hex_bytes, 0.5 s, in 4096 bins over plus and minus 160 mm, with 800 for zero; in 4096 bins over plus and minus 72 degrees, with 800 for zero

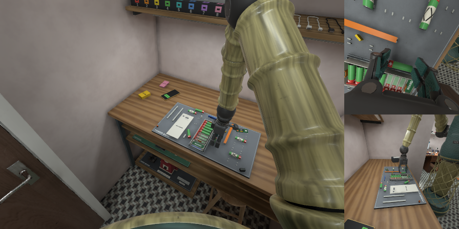R 257 741 567, 0 100 0, -49 0 -87, 64. Base. Camera 797, 0 69 72, 100 0 0

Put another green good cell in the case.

6ED79A6237FA802590876800800800
